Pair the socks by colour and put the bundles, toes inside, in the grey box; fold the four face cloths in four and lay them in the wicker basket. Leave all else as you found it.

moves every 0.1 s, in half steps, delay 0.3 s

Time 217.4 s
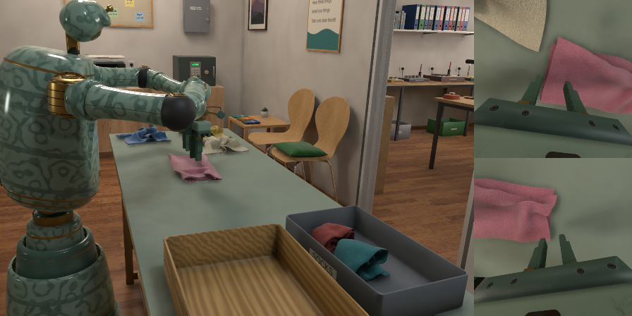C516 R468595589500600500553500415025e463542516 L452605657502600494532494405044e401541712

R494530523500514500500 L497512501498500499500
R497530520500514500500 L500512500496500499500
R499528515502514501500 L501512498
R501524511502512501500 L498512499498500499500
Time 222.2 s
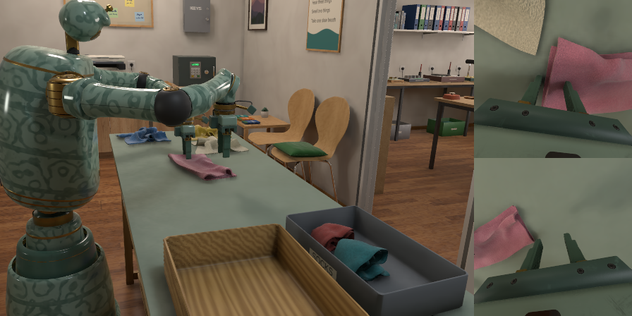C516 R491587577500600500534500406039e462538511 L452613657504599490532489406043e399546712

R505520559501484498500
R501522551501484498500
R498522544501486498500
R498524537502490501496
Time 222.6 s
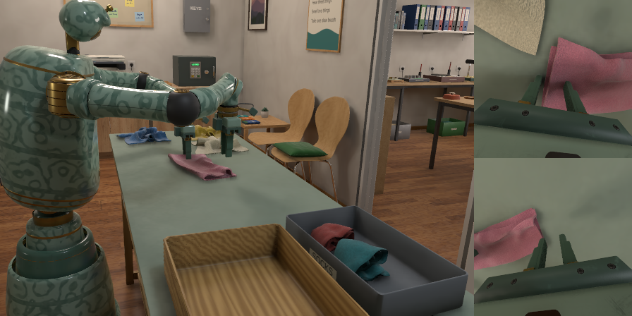C516 R493592592500600500545500411026e465541525 L452613657504599490532489406043e399546712

R497524535502494501500
R495526532501496498500
R494524530501496498500
R496524524500494500496
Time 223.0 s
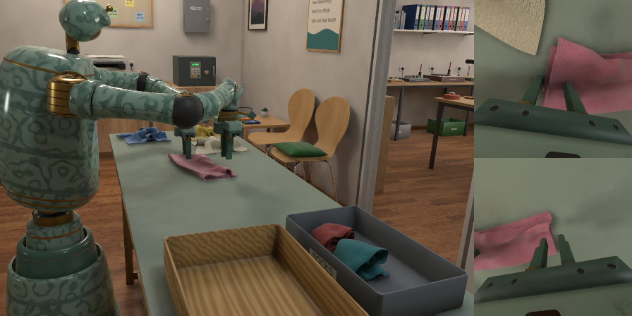C516 R493597600499600500552500415022e466545533 L452613657504599490532489406044e399546712

R499522516500494500500
R498520512
R498516506
R498514499
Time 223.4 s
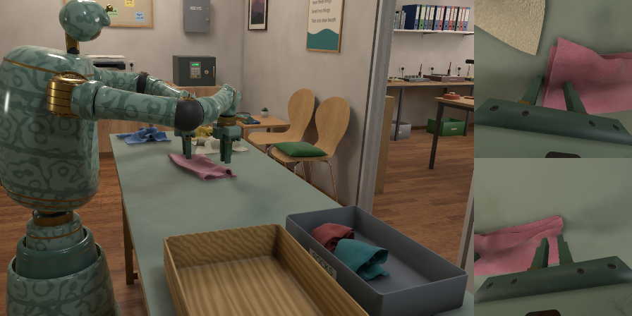C516 R492602606500600500556500417018e466548538 L452613657504599490532489406043e399546712

R496512499
R495512496
R495510496
R495510496
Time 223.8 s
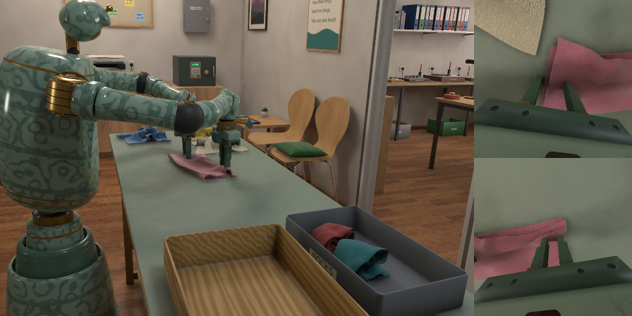C516 R491606606500600500556500417018e465550538 L452613657504599490532489406044e399546712

R493510496
R493510496
R495512496
R495512496
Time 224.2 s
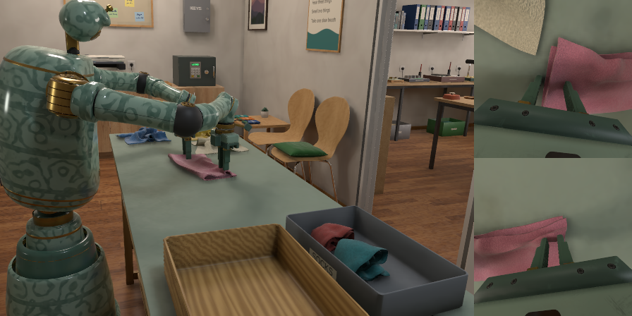C516 R490608605500600500556500417018e465552537 L452613657504599490532489406044e399546712

R493512496500498500500
R493510496
R493512496
R493512496
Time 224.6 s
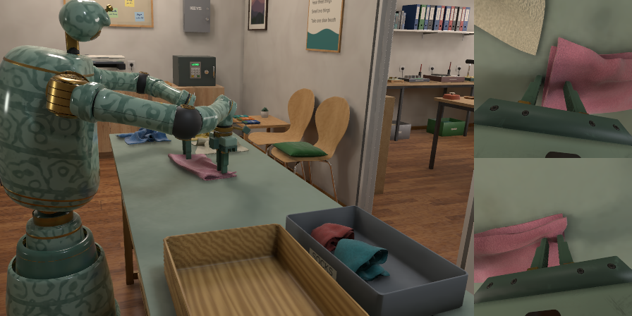C516 R489610605500600500557500418018e465553536 L452613657504599490532489406044e399546712

hold
R497506497
R499506497
hold
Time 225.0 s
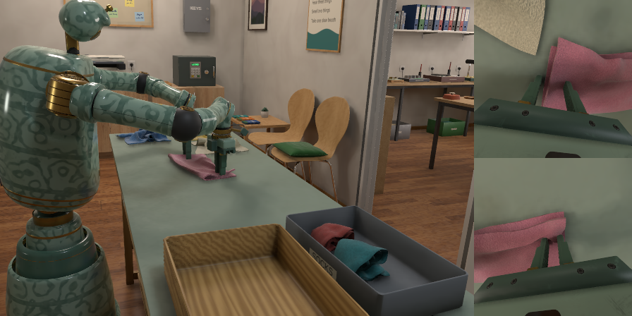C516 R487611604500600500557500418018e465554535 L452613657504599490532489406043e399546712

hold
R501498498
R502488501500496500500
R504482501
R506480502500494500504
R508476503500484500500
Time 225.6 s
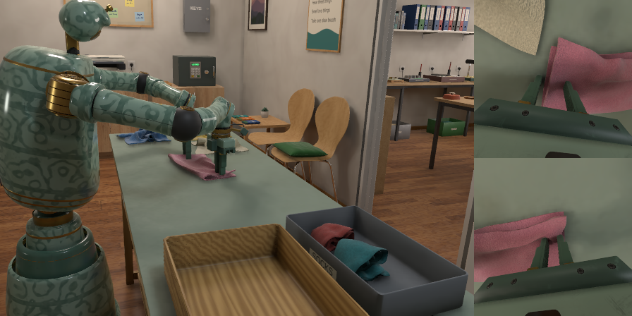C516 R488610604500600500558500418018e465553535 L452613657504599490532489406044e399546712

R508474503500474500504
R508474501500470500500
R508474501500468500504
R508476501500466500500e500500506
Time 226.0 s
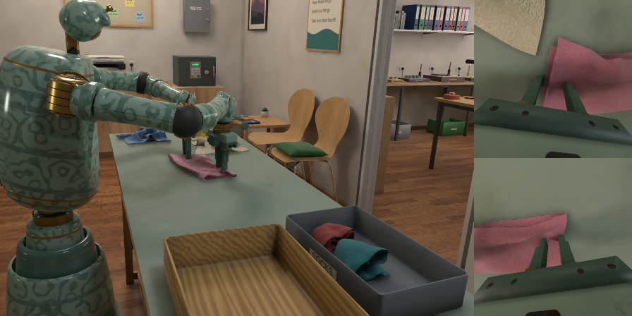C516 R489605604500600500567500426026e465551535 L452613657504599490532489406044e399546712

R508482501501468498500
R506490502501468498500
R504494501500468500504
R502496501500468500500
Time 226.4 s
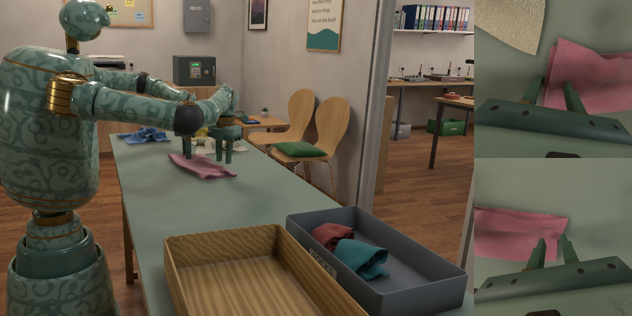C516 R491600604500600500583500444030e465550536 L452613657504599490532489406044e399546712

R502498501501468498500
R502498501501468498500
R502496501498468499503
R502496501498468499500
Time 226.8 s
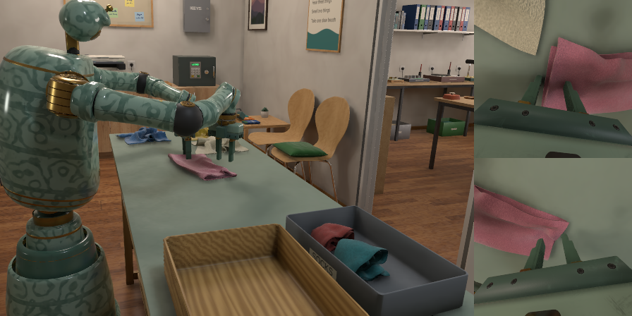C516 R491599605500600501594500467034e465551537 L452613657504599490532489406044e399546712

R504498501501468498500
R502498501501468498500
R502498501500468500503
R502498501500466500500
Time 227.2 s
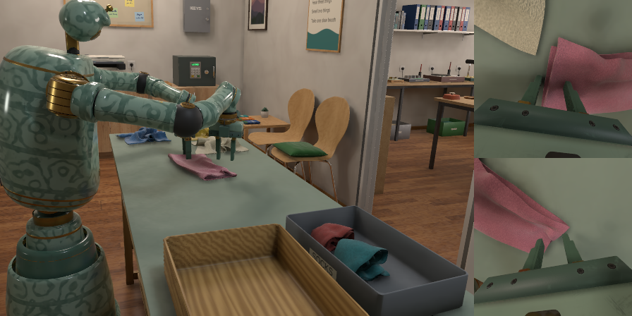C516 R492599605500600500600500491037e465552538 L452613657504599490532489406044e399546712

R502500501500468500500
R500500500500468500500
R500498500501468498504
R502498501501468498500
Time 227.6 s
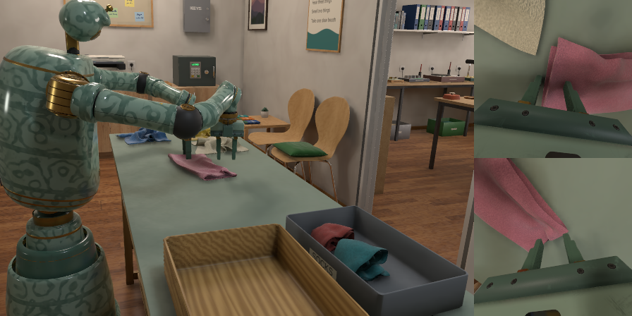C516 R492598605500600500599500517040e465553538 L452613657504599490532489406044e399546712

R502500501500468500500
R500500500500468500500
R501500498501470498500
R501500498501482498500
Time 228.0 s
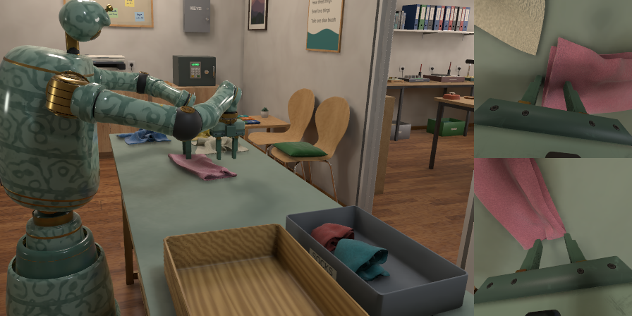C516 R493598605500600500591500541044e465554539 L452613657504599490532489406043e399546712

R500500500500494500500
hold
hold
hold
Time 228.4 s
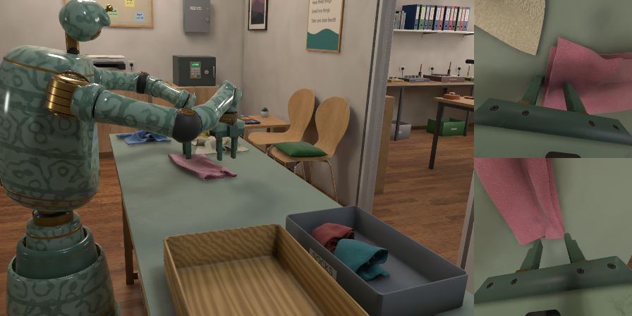C516 R493598605500600500584500554044e464555539 L452613657504599490532489406044e399546712

hold
hold
R502500501
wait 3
R495516496
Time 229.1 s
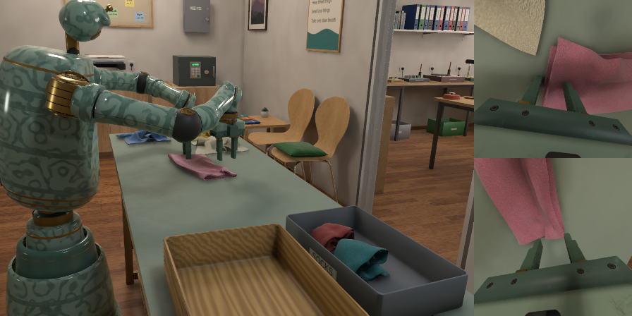C516 R493598605500600500584500554044e464555539 L452613657504599490532489406044e399546712

R492532493e494528492
R492536493e492532493
R493532496
R495526496
R497524497
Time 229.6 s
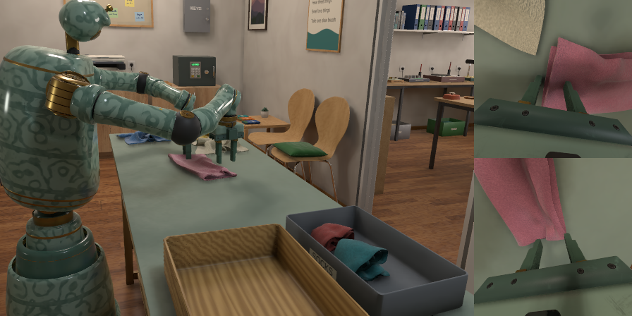C516 R492603604500600500584500554044e463560538 L452613657504599490532489406044e399546713

R498520499
R498518499
R500514500
R500512500
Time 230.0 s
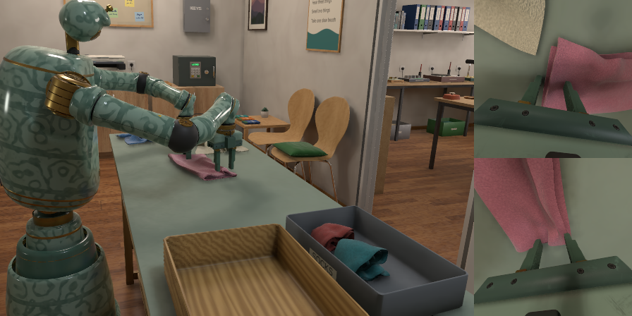C516 R491609604500600500584500554044e462563537 L452613657504599490532489406044e399546712

R500510500500500500497
R500506500
R500504500
hold
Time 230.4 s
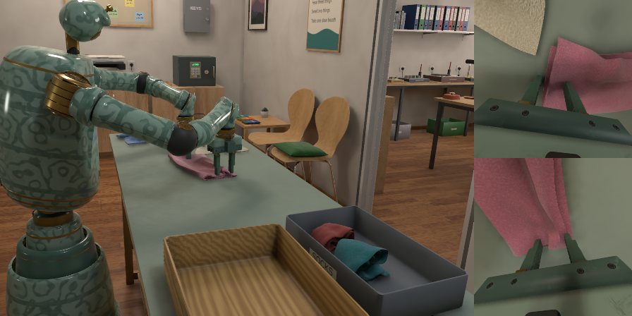C516 R491612604500600500584500554044e462565537 L452613657504599490532489406044e399546712

hold
hold
hold
hold
R496504499500500500508
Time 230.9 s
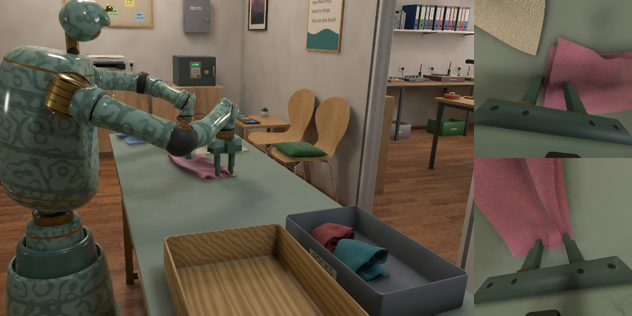C516 R491612604500600500584500554041e462565537 L452613657504599490532489406044e399546712

R495504496500500500515
R493504496
R491504495500500500507
R491504495
R492504493500500500507
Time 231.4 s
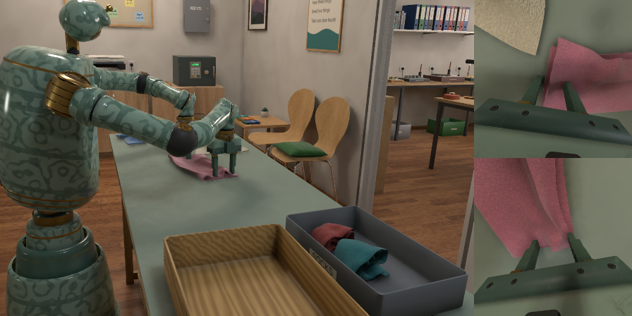C516 R490612603500600500584500554056e461565536 L452613657504599490532489406043e399546712

R492504493
R493502496
R495502496
hold
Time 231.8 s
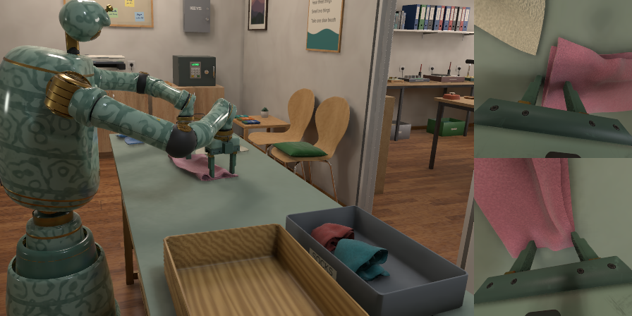C516 R488612602501600501584499554069e461565535 L452613657504599490532489406044e399546712

R498504499
hold
R498500499
R498488499
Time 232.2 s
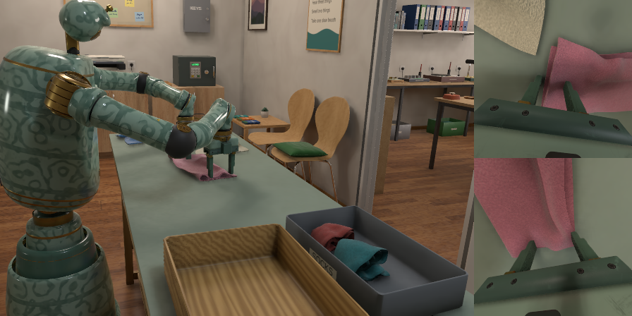C516 R488612602500600501584499554069e461565534 L452613657504599490532489406044e399546712

R498476499
R500470500
R501468498499502502500
R499468497499508502500
R499466496500512500500
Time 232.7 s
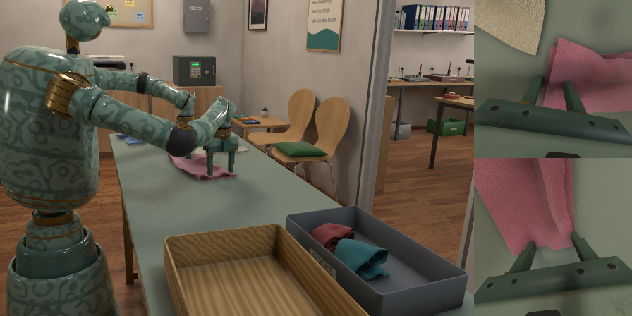C516 R488609602500600500584499554070e462563534 L452613657504599490532489406044e399546712

R501468485500520500500
R504466476499526502500
R503468465499528502500
R502468456500526500500
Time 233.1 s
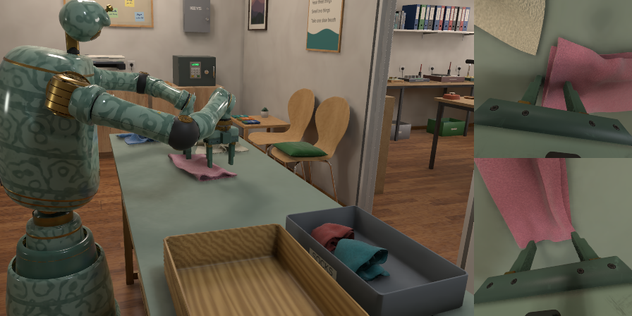C516 R488602601500600500588499548070e464557532 L452613657504599490532489406043e399546712

R506468445500526500500
R507468437499528502500
R508468429497528501500
R508466420497528501500
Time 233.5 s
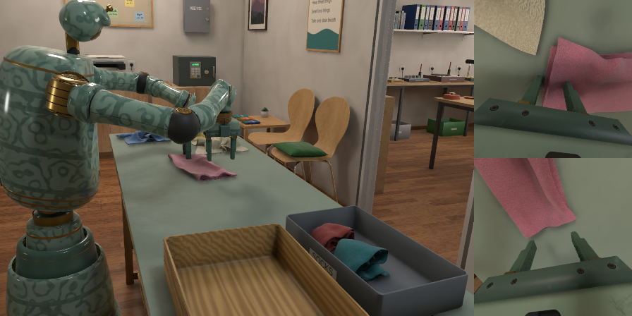C516 R488594592501600501596499528070e464551523 L452613657504599490532489406044e399546712

R508468414499528502500e479480432
R508470416499524502500
R505482447499514502500
hold
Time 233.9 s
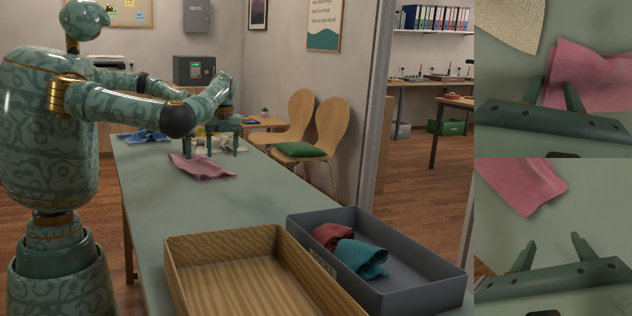C516 R490587576501600500600499506070e460545508 L452613657504599490532489406043e399546713

hold
R500500500
L498508499500500500495
L499508497502500501500
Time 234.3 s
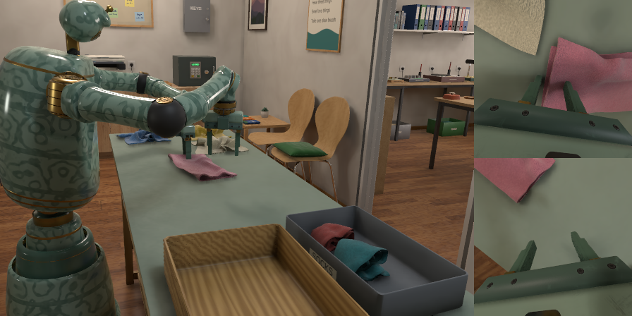C516 R491584567500600501600500497070e458543503 L452613657504599490532489406043e399547713

L501508498504500501494
L499508496
L499508497503500503493
L501508496
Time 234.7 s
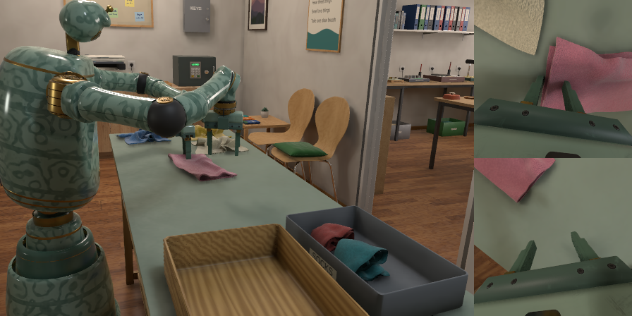C516 R491584566500600500600500497070e458543503 L453612656504599490532489406034e400546712

L502510494504500501492
L500508494
L499510496502500501495
L500510494
